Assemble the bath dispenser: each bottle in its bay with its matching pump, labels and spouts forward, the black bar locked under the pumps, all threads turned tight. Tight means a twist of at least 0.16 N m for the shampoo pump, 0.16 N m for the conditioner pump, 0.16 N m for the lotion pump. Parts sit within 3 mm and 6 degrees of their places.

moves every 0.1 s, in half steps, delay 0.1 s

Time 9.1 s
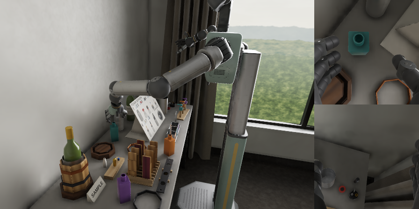C521 R548538705419550529507459591126t500425645i523574647m500574647r477574647e673532671 L437637554483581556595498532076t500547645i523454647m500454647r477454647e506560468

L498510497
hold
hold
hold
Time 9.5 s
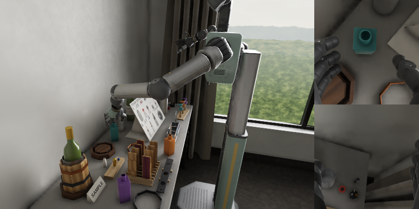C521 R548538705419550529507459591126t500425645i523574647m500574647r477574647e673531671 L436641553480581554594500535076t500547645i523454647m500454647r477454647e506561469

hold
hold
hold
L503496498
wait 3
L498508501t500497500i500503500m500503500r500503500
L497518507i500501500m500501500r500501500
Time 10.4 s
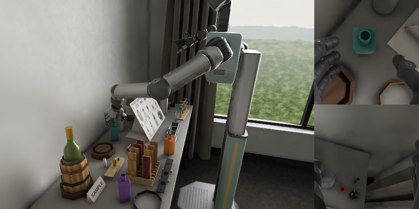C521 R548538705419550529507459591126t500425645i523574647m500574647r477574647e673531671 L436640553479581554594500535076t500547645i523454647m500454647r477454647e507561468

L494536516t500490499i500505500m500505500r500505500
L489550524t500498500i500502500m500502500r500502500
L489556527t500496500i500505500m500505500r500505500
L487554528i500501500m500501500r500501500
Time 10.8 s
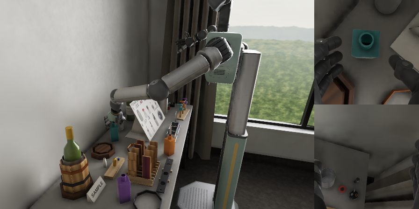C521 R548538705419550529507459591126t500425645i523574647m500574647r477574647e673531671 L434649557480582554594500535067t500542645i523457647m500457647r477457647e505564475

L491546526498498501500t500493500i500503500m500503500r500503500
L493534522t500499500i500501500m500501500r500501500
L496522512t500498500i500502500m500502500r500502500
L498510504501500502500t500492499i500505500m500505500r500505500
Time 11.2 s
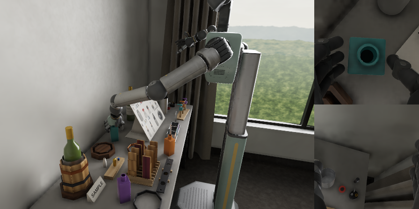C521 R548538706419550529507459591126t500425645i523574647m500574647r477574647e673531671 L431659563479582554593500536062t500539645i523460647m500460647r477460647e504568486

L500502500t500501500i500502500m500502500r500502500
hold
hold
hold
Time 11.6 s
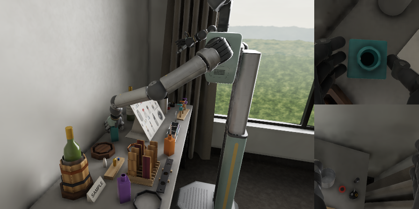C521 R548538705419550529507459591126t500425645i523574647m500574647r477574647e673532671 L431660563479581554593501536058t500538645i523462647m500462647r477462647e504569488

Lt500498500i500502500m500502500r500502500
Lt500495500i500505500m500505500r500505500
hold
Lt500495500i500505500m500505500r500505500
Lt500495500i500505500m500505500r500505500
Lt500499500i500501500m500501500r500501500
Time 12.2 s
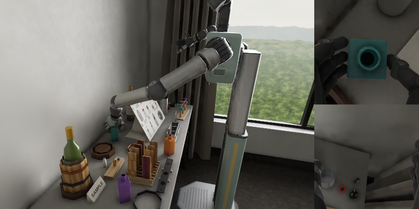C521 R548538705419550529507459591126t500425645i523574647m500574647r477574647e673532671 L431660563479582554593501536050t500535645i523467647m500467647r477467647e504569488

Lt500493498i500503499m500503499r500503499
Lt500485496i500507498m500507498r500507498
Lt500479494i500511498m500510498r500510498
L502492499t500481495i500510498
L503482498i500510498m500510498r500510498
L512466489500502500500t500483496
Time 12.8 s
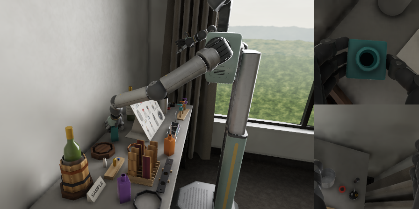C521 R548538705419550529507459591126t500425645i523574647m500574647r477574647e673532671 L431659563479582554593501536045t500531644i523469646m500469646r477469646e504569488

L526454481500504500500t500484496r500509498
L544450466498506501500t500485497i500509499m500509499e511480426
L563448454497508499500r500509499
L576450445499512498500t500486497m500508499r500508499
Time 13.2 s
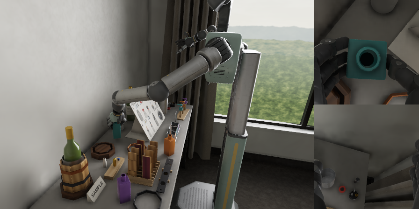C521 R548538705419550529507459591126t500425645i523574647m500574647r477574647e673532671 L438650559480582553595501533045t500532645i523469646m500469646r477469646e506566477

L582452443500514500500
L584454442500514500500t500486497i500508499r500507499
L586454441499512498500t500487497i500507499m500507499
L583456445501512497500e540460426
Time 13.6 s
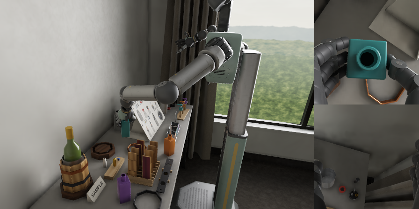C521 R548538705419550529507459591126t500425645i523574647m500574647r477574647e673532671 L455640546485583554597502524045t500532645i523469647m500469647r477469647e514561456

L582458450501514497500e538456434
L583464469499514498500t500488498
L583474495499514498500r500506499
L581484528500514500500m500506499
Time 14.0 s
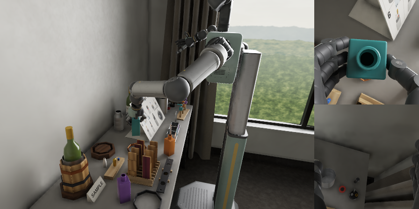C521 R548538705419550529507459591126t500425645i523574647m500574647r477574647e673531671 L473632538491583554599501515045t500532645i523469647m500469647r477469647e523553442

L580490555500512500500
L581496571502512499500
L581498576502514499500t500489498i500506499
L580500574500514500500
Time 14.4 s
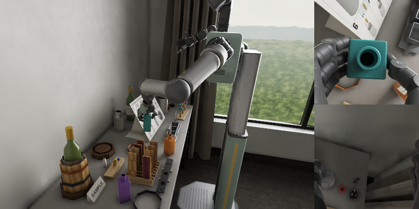C521 R548538705419550529507459591126t500425645i523574647m500574647r477574647e673531671 L491631550496583555600501505045t500532645i523469647m500469647r477469647e523555442

L580498574500512500500e473530547
L581498576502512499500
L581498576502514499500
L583500574500514500500
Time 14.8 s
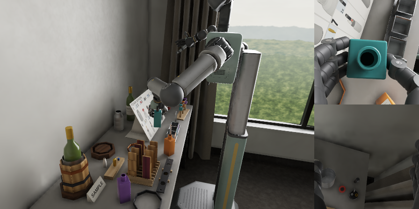C521 R548538705419550529507459591126t500425645i523574647m500574647r477574647e673531671 L508631567502583556600501496046t500532645i523469647m500469647r477469647e518562451

L581498576500512500500
L581498576502512499500
L576502572503512501500
L569516560503512501500e494534567
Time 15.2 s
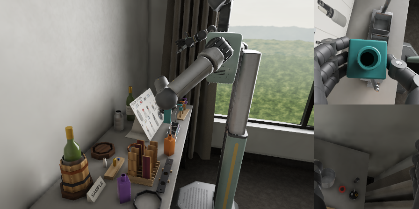C521 R548538705419550529507459591126t500425645i523574647m500574647r477574647e673531671 L525631584507583556599500486046t500532645i523469647m500469647r477469647e514572467

L556532549502512499500
L534546530502512499500
L519556514503510501500
L508544502503506501500
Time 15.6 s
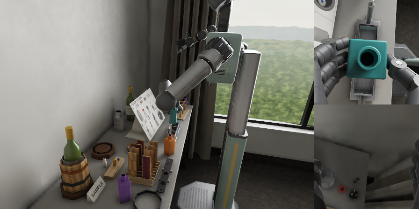C521 R548538706419550529507459591126t500425645i523574647m500574647r477574647e673531671 L536639593512582555597500478046t500532645i523469647m500469647r477469647e515579478

L503526498
L501512497
hold
hold
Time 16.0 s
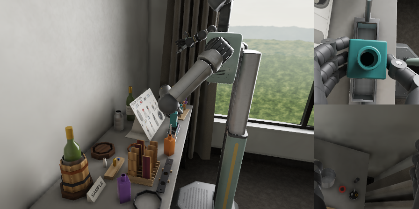C521 R548538705419550529507459591126t500425645i523574647m500574647r477574647e673531671 L536645594513582556597501476046t500532645i523469647m500469647r477469647e518582478

hold
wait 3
L501498494
hold
hold
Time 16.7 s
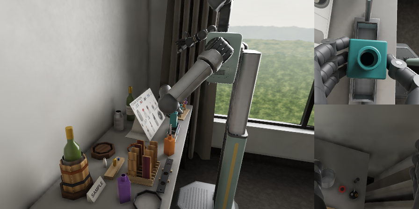C521 R548538705419550529507459591126t500425645i523574647m500574647r477574647e673531671 L536645593513582556597501476046t500532645i523469647m500469647r477469647e518582478

L502498499
hold
L502500499
L501504497
L503510498
R502498496 L503516498
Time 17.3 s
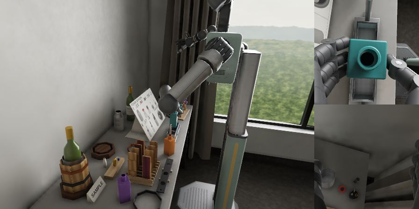C521 R548538705419550529507459591126t500425645i523574647m500574647r477574647e673531671 L536645593513582556597501476046t500532645i523469647m500469647r477469647e518582478

L502522499
L501528497
L501534497
L501540497
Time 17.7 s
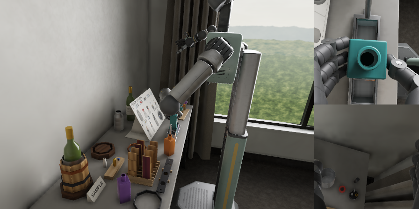C521 R548538705419550529507459591126t500425645i523574647m500574647r477574647e673531671 L536650593513582556597501476046t500532645i523469647m500469647r477469647e520584478

L501536497e508506502
L503524498502500499500e504502502
L502512499t500495499i500503500m500503500r500503500
L501508497t500500499i500500501m500501500r500501500
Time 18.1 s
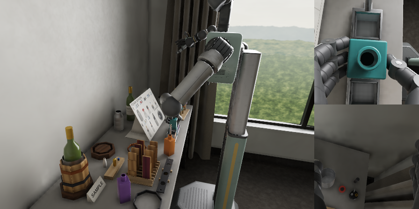C521 R548538705419550529507459591126t500425645i523574647m500574647r477574647e673531671 L536657593514582556597500476046t500532645i523469647m500469647r477469647e522585478

L502504496t500501500i500499500m500499500r500499500
Lm500499500r500499500
Lt500501500i500499499m500498500r500498500
Li500498500
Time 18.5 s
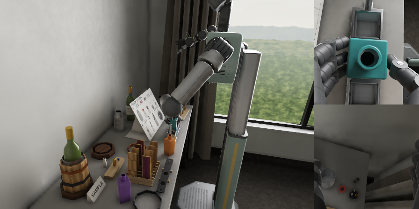C521 R548538705419550529507459591126t500425645i523574647m500574647r477574647e673531671 L536659593514581556597500476049t500534645i523468647m500468647r477468647e522586478

Lt500505500i500495500m500495500r500495500
Lt500508500i500492500m500492500r500492500
hold
L501496497r500495500
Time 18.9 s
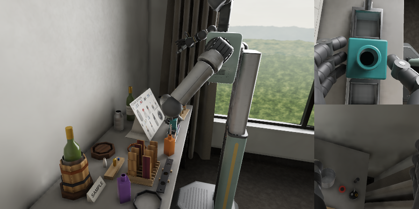C521 R548538705419550529507459591126t500425645i523574647m500574647r477574647e673531671 L536659593514582556597500476059t500539645i523462647m500463647r477463647e522586478

L499488496
L497476485t500502500i500498500m500498500r500498500
L492460469500498500500t500505500i500495500m500495500r500495500
L485450452500496500500t500506500i500494500m500494500r500495500
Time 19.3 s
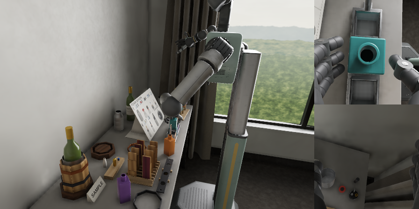C521 R548538706419550529507459591126t500425645i523574647m500574647r477574647e673531671 L536655591514582556597500476066t500542645i523459647m500459647r477459647e522585476

L478446431498494501500t500505500
L471446413498490501500i500498500
L469450406497488499500m500499500e506440415
L465452401497488499500r500499500e511432411
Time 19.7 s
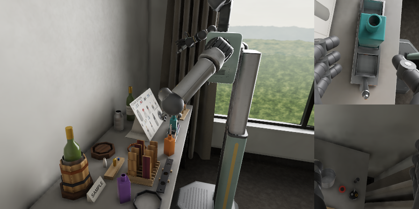C521 R548538705419550529507459591126t500425645i523574647m500574647r477574647e673531671 L530644576510582556598501482076t500547645i523454647m500454647r477455647e521577463

L465454401497490499500e521428412
L466454402499490498500e530426415
L466456402500488500500e538420420
L465460401498488501500
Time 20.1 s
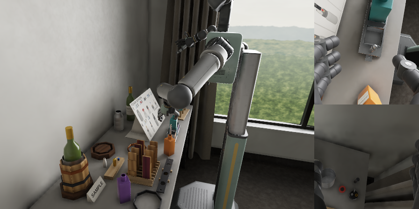C521 R548538705419550529507459591126t500425645i523574647m500574647r477574647e673531671 L522634555505583556600500491076t500547645i523454647m500454647r477454647e526561444

L464466399498488501500
L464474399500488500500
L464486395500488500500
L465494396500488500500
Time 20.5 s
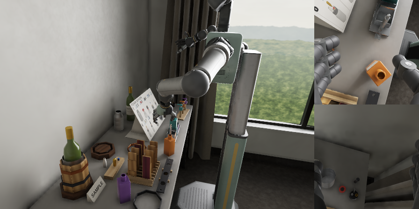C521 R548538705419550529507459591126t500425645i523574647m500574647r477574647e673531671 L514627533500583555600501500076t500547645i523454647m500454647r477454647e537543428

L462498396500488500500
L462500396500488500500
L462500393500488500500
L464500395500488500500
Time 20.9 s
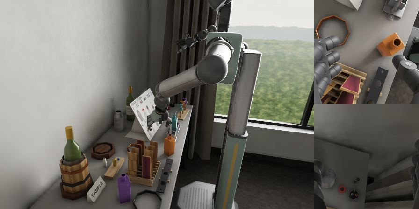C521 R548538705419550529507459591126t500425645i523574647m500574647r477574647e673531671 L505627510495583555600501509076t500547645i523454647m500454647r477454647e548528421

L464500395500488500500
L461500394500488500500
L463500397500488500500
L465504396500488500500
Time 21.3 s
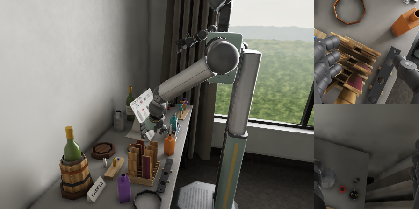C521 R548538705419550529507459591126t500425645i523574647m500574647r477574647e673531671 L497627487490583555598501518076t500547645i523454647m500454647r477454647e555519419

L463510397500488500500
L462514396501486502500
L463520397501486502500
L462526396500488500500
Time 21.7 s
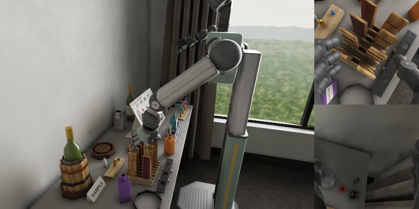C521 R548538705419550529507459591126t500425645i523574647m500574647r477574647e673531671 L488629465484583554596501527076t500548645i523454647m500454647r477454647e556517418

L464528399500488500500
L464528399501488502500
L464528399501488502500
L465526403501488502500
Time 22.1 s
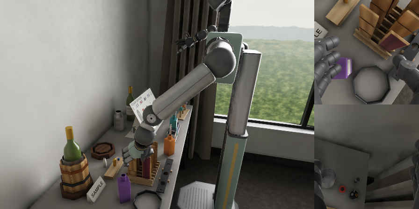C521 R548538705419550529507459591126t500425645i523574647m500574647r477574647e673531671 L480636442480582554594500535076t500548645i523454647m500454647r477454647e553522419

L469524413501488502500
L475518430500490500500
L483510456
L493502478498498501500
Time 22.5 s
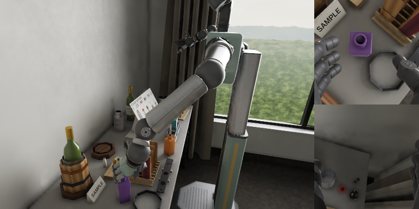C521 R548538705419550529507459591126t500425645i523574647m500574647r477574647e673531671 L474641425476581553591500542076t500548645i523454647m500454647r477454647e547533422

L498500494
L502498499
hold
hold
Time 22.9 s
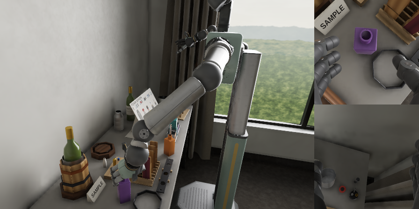C521 R548538705419550529507459591126t500425645i523574647m500574647r477574647e673531671 L473641423475581553591501542076t500548645i523454647m500454647r477454647e545535423

hold
hold
L501498504
hold
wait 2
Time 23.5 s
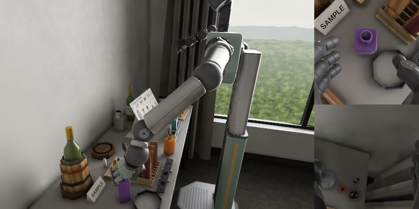C521 R548538705419550529507459591126t500425645i523574647m500574647r477574647e673531671 L473641424475582552591501542076t500548645i523454647m500454647r477454647e545535423

L499506506t500497500i500503500m500503500r500503500
L495518511t500498500i500501500m500501500r500501500
L491536518t500491500i500504500m500504500r500505500
L488548522t500498500i500502500m500502500r500502500
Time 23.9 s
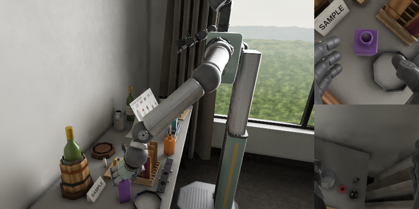C521 R548538705419550529507459591126t500425645i523574647m500574647r477574647e673531671 L472644425475581552591501542073t500546645i523456647m500455647r477456647e544537423

L487556528t500496500i500505500m500505500r500505500e477536520
L487552528t500497500i500505500m500505500r500504500
L489544527t500498500i500501500m500501500r500501500
L493536522t500492499i500503499m500503499r500504499
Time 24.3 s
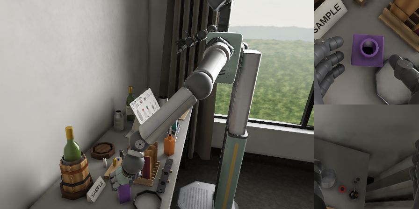C521 R548538705419550529507459591126t500425645i523574647m500574647r477574647e673531671 L468656431475581553591500542064t500542645i523460647m500460647r477460647e539545427

L496522515t500499500i500501500m500501500r500501500
L500512507t500496500i500503500m500503500r500502500
L501502502t500502500i500501500m500501500
hold
